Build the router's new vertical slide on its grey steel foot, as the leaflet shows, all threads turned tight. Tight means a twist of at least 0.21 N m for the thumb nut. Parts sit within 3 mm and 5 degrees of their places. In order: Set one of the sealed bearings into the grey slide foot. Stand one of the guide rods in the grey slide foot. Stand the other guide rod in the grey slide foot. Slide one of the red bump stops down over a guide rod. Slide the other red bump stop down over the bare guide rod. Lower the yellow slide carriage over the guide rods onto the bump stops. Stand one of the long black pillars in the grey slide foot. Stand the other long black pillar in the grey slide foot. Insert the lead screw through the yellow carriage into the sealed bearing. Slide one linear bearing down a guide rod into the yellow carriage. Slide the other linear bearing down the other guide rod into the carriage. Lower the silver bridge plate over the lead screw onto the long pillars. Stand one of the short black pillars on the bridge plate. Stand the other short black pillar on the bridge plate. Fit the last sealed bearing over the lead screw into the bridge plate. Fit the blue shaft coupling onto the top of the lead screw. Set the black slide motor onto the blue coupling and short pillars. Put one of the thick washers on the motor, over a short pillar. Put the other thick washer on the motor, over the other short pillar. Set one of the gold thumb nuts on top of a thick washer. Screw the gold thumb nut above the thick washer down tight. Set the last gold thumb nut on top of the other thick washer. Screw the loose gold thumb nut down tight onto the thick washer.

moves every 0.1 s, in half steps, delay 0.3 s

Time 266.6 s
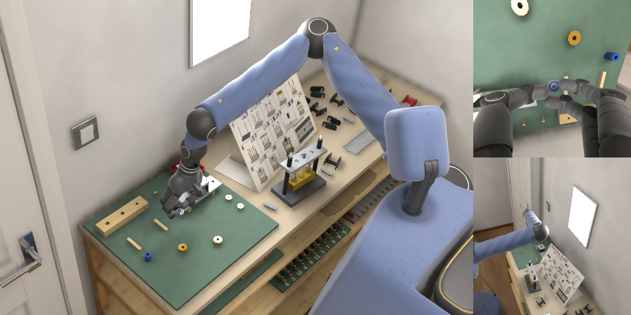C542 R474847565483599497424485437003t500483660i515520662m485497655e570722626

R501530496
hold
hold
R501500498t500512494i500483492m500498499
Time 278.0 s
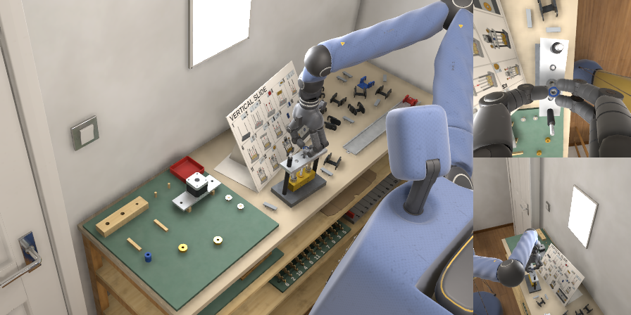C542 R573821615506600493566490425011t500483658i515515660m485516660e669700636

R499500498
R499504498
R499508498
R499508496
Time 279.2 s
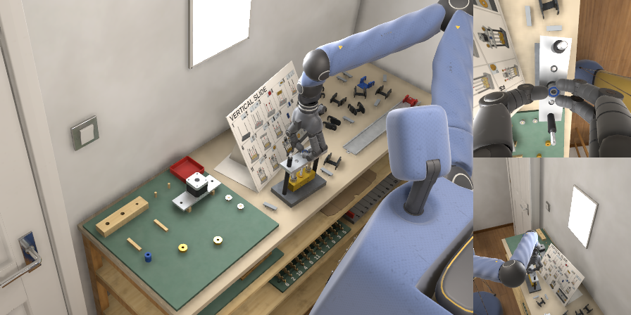C542 R572825615506600493566491425011t500483658i515515660m485516660e668702637

R501504498
R501500496
hold
hold
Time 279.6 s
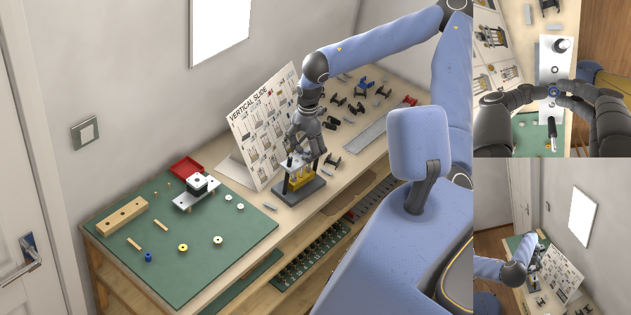C542 R572828615507600493566491425011t500483658i515515660m485516660e667703638

hold
Rt500507497i500493497m500493497
Rt500499500i500499500m500499500
Rt500498500i500502500m500502500
Rt500497500i500503500m500503500
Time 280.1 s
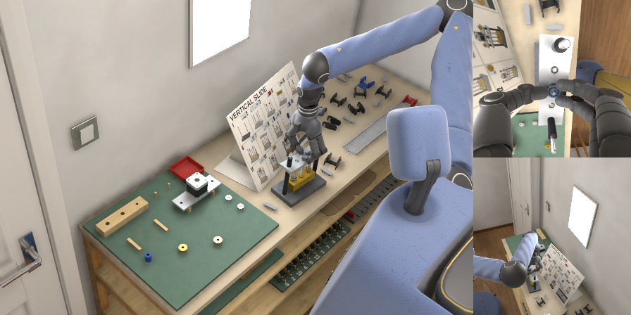C542 R572828615506600493566491425011t500483658i515515660m485516660e667704638

Rt500496500i500505500m500505500
Rt500496500m500504500
Ri500503500
Rt500498500
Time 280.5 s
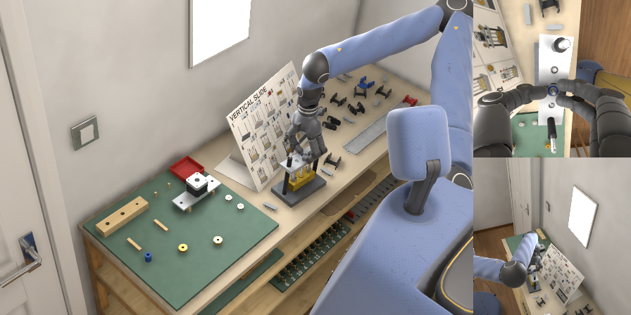C542 R572828615506600493566491425015t500480658i515517661m485518660e667704638

Rt500498500
hold
Rt500499500
Rt500500501
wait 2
Rt500501500
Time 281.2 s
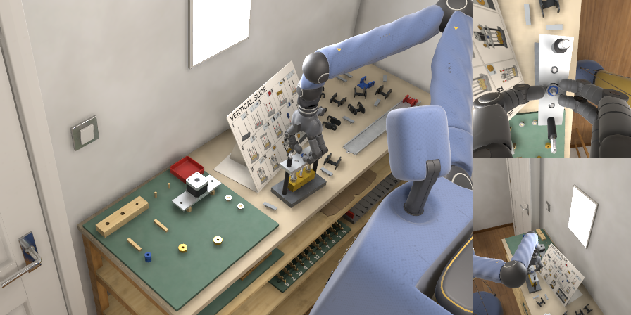C542 R572828615506600493566491425022t500476658i515521661m485521660e667704638

hold
hold
hold
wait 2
Rt500505501i500494500m500495500
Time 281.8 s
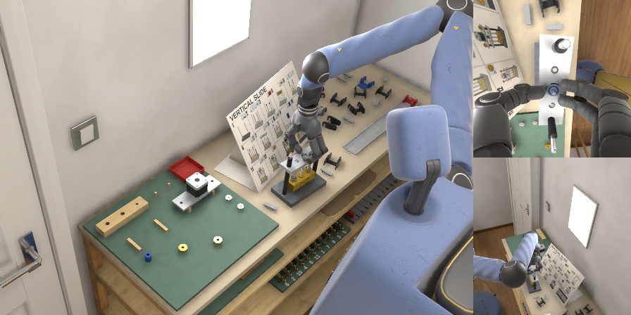C542 R572828615506600493566491425021t500477658i515521661m485521660e667704638

hold
Rm500495500
Rt500503500i500494499m500495500
Rt500503500i500494499m500495500
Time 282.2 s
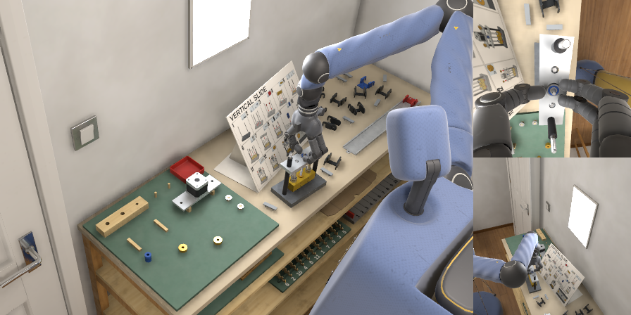C542 R572828615506600493566491425020t500478658i515520661m485521660e667704638

Rt500499499i500499499m500499499
Rt500501498i500498498m500498498
R501500496
Rt500503499i500497499m500498499
